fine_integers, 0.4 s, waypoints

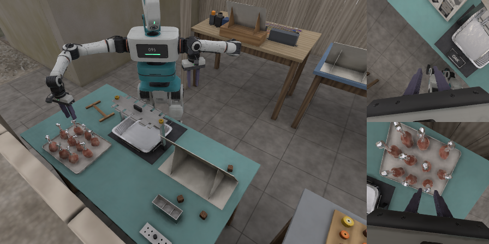R 516 -480 162, 0 0 -100, -31 -95 0, 39. L 340 270 300, 0 0 -100, 33 -94 0, 38. Base. Camera 1478 269 1091, -71 -4 -70, -5 100 -1
51633,-47993,16210,-31024,4855,29,3941,33988,26993,30028,-30962,-5283,31,3827,0,0,0

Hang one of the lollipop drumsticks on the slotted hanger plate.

51527,-47965,12912,-31026,4855,56,3941,34008,26967,30028,-30958,-5302,29,3827,-28,-2,4
